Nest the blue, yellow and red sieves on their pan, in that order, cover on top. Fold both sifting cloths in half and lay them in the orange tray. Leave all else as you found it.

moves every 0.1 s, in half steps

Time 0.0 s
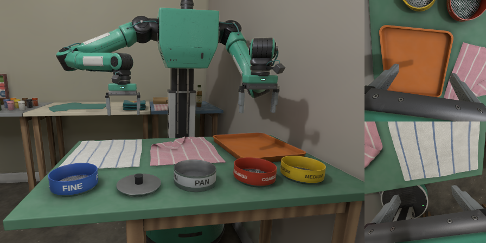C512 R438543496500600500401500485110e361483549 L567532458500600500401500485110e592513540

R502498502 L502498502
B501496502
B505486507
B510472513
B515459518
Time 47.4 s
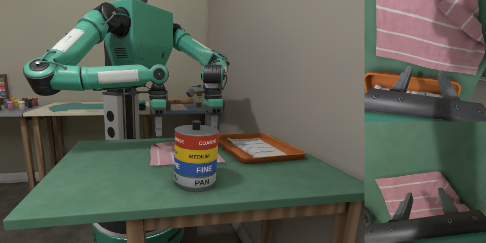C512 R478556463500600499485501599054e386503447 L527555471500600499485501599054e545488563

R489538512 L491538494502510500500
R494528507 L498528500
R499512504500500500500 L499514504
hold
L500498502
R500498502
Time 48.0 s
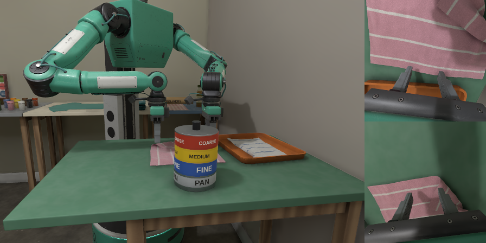C512 R477561464500600500487500599054e385504449 L526561470500600500488500599054e542490561

R498502502 L499500504
R494516501500498500500 L498514508500496500500
R492530500500494500500 L496528511500494500500
R494536501 L496534509
R496534501 L497534505
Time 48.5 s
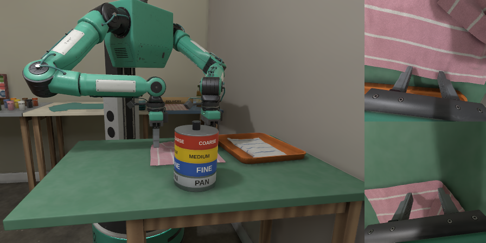C512 R476567463500600500484500599054e383505450 L526566471500600500485500599054e540493562

R500530502 L500530502
R500528502 L499526504e488502491
R500516502 L499514504
hold
R498506502500500500497
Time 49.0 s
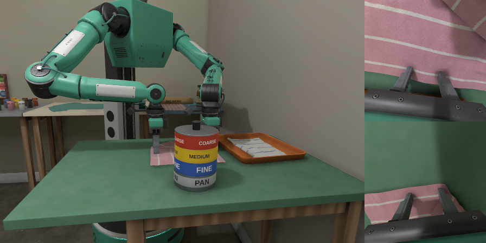C512 R476571463500600500484500599054e384506451 L526571471500600500485500599054e538494561

hold
R500506502498500502500
hold
hold
R498508502498500500490 L500506502500500500490
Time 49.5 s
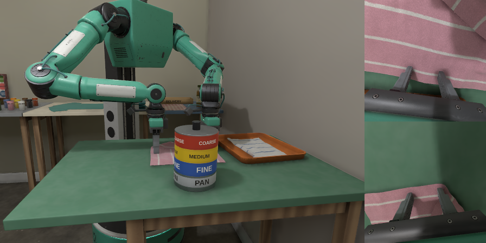C512 R476571463500600501484499599051e384506451 L526571471500600500485500599054e538494561

R498508502498500500490 L500508502500500500490
R498510500498500500490 L500508502498500500490
R498510500498500502490 L500510502498500500490
R498510498498502502490 L500508502498498500490
R498508498498502502490 L500508500498498502490
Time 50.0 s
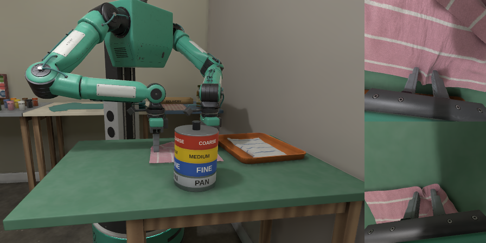C512 R476571464500600501484499599023e384506452 L526571471501600500485500599027e538494560

R499506496498500500490 L500506500498500502490
R499506496498500500490 L500506500500500500490
R497504497498500502493 L502504500500500500491
R497504497498500502494 L502504500498500502492
R498504502498500500495 L502502502
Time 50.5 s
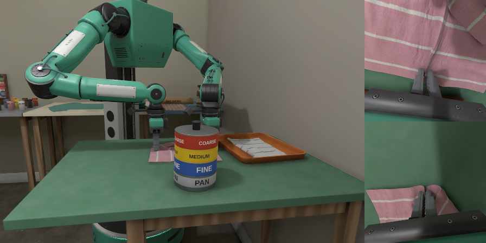C512 R476571463500600500484500599003e384506451 L526571471500600500485500599008e538494560

L502502502498500500495
hold
hold
hold
hold
R496480501 L502482502
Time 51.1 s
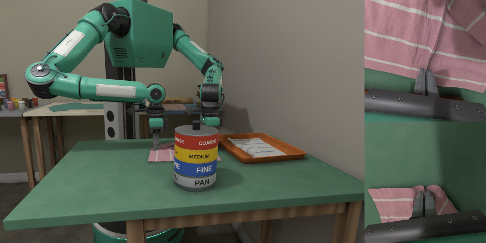C512 R476571464501600500484500599002e384506451 L526571471500600500485500599002e538494561

R496458501 L502458502
R498436500 L502436502
R499424504 L499422504
R500404502500500502500 L502402502
R500392502e513478478 L500390502
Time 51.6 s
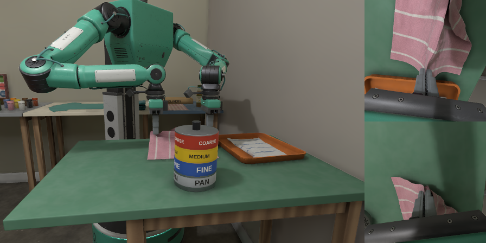C512 R476551463501600500484500599002e384500447 L526552471500600499485501599002e544488562

R500384500 L500380502
R503390503 L503386505500498500500e528448494
R518404500496492499500e540468466 L516402512498492500500
R534426493492484500500e554458458 L530424523496484499500
R554456487488474499500e565468465 L544456532492474500500
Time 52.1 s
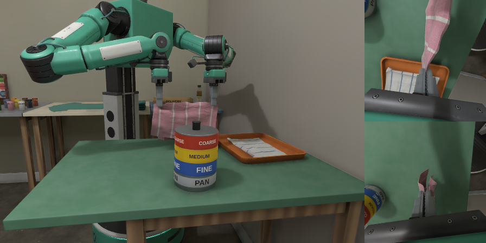C512 R481527462501600496476504597002e392492439 L530527474501600497477503597002e553477564

R571482484486468497500e570494480 L555482538490466498500
R579496482485464495500e569512494 L558496543488464497500
R579498482485464493500 L554498542489464496500
R581500485486464491500 L551498539489464494500
R583500485486462491500 L551498539489464494500
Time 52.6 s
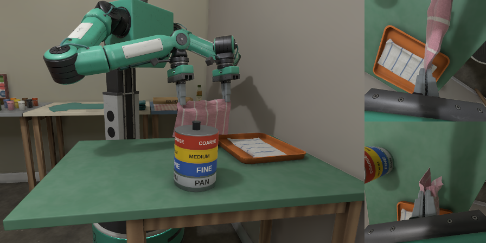C512 R502526457509598485447518583002e409493436 L544526484508599488447515583002e563480579

R587498486486464489500 L551500538491464494500
R588498488486464489500 L551500538491464492500
R590498489488464487500 L548498535491464492500
R590498491488464487500 L544498534492464490500
R592498491489462485500 L542498533492464490500
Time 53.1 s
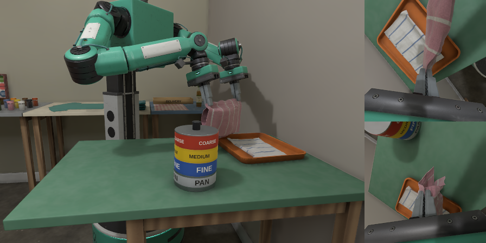C512 R526526453525595480426532559002e424493437 L557526493520597484424525560002e568482591

R593500493491462486500 L542498532494464491500
R595498496493464486500 L543498530494464491500
R597498498493464484500 L541500527494464489500
R598498500493464484500 L540500525494464489500
R598498500494462482500 L538498524496464489500
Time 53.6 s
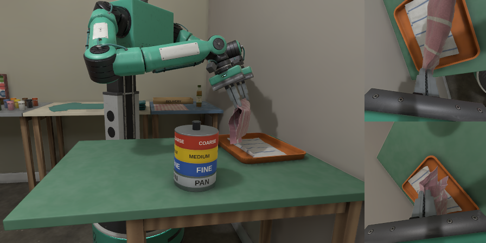C512 R552526452543589485416545529002e437492439 L568526499534593488412536531002e569484597

R598498502496462483500e553506520 L538498522496464489500
R597498504497464483500 L537498518497464487500
R598500509497464483500 L535500516499464487500
R600498509498464481500 L536498514501464488500
R598498511500466482500 L534498513501464488500
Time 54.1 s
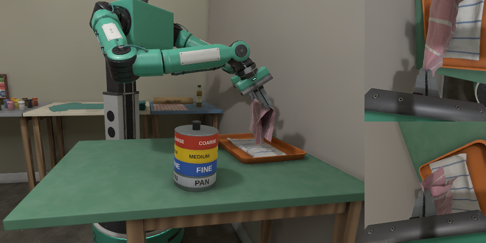C512 R579527453558581500419558500002e452492444 L579526503546589500411546500002e568485596

R593498514501466484500 L532498511501466488500
R581498513501470486500 L529498508500470490500e496492481
R565496512501476488500 L525498507500476492500
R545498510502482490500 L517498506499482494500
R529496508502488492500 L510498502501488496500
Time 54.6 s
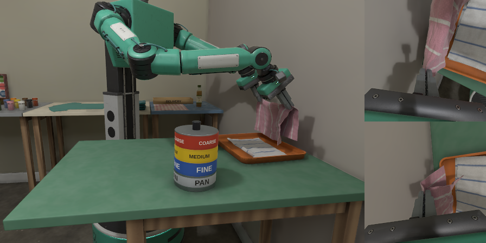C512 R597527456564575515427566483002e467489452 L585527505551585512417552481002e567484592

R513498505
hold
R498498502
hold
hold
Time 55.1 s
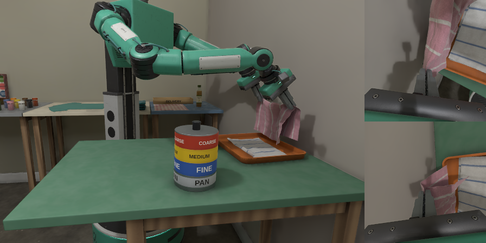C512 R598526456565574516428567482002e468489453 L586526505551585513418553480002e567484591

hold
hold
hold
hold
R496522501 L497522503
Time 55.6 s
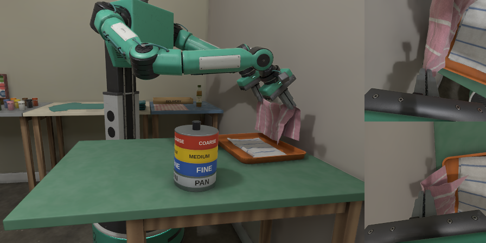C512 R598527456565574516428567482002e468489453 L586527505551585513418553480002e567484591

R492546500500498500500 L493546503
R482562498500498502500 L482562498
R472560496499500504500 L471562494
R457558493498500508500 L457558491498500502500
R447550491496500511500 L447552491497500503500
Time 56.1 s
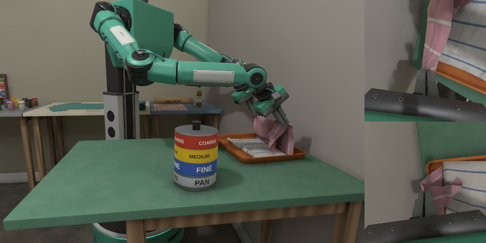C512 R591543454562577515425564481002e464494453 L579543503551585512417552479002e562491589

R441548487495500513500 L443550490499500504500
R443548488497500514500 L443548488499500504500
R443548488497498514500 L443548488499500504500
R443550490497498514500e474518498 L443548488499500504500e472522480
R443546490496500511500 L441550489499500504500
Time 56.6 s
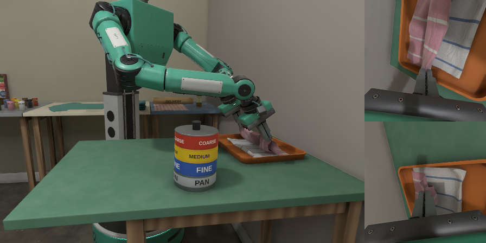C512 R576556451552584513418554479002e456498450 L564556499548587512415549480002e555499585

R441546489496500511500 L443546488497500503500
R441538487498500510500 L441540487497500503500
R443532490498500508500 L443532488
R453522492499500506500 L451522492
R462516494 L462514494
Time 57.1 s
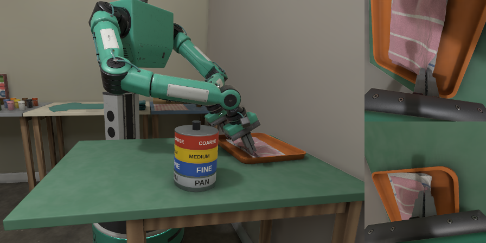C512 R562566447546588511415547479002e445501447 L550565496546588511414547479002e546505580

R480506498 L480508500
L493502503
hold
hold
R498498502500500500520 L500498502500500500520
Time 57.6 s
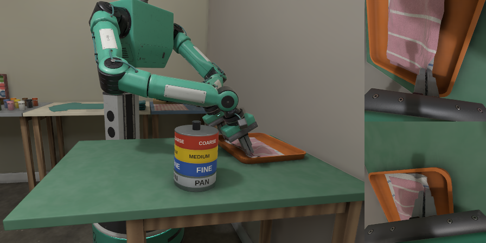C512 R561566447546588511414547479002e443501447 L548566495546588511414547479002e545506579

hold
hold
hold
R499494504 L498494502
R489478502 L488478499
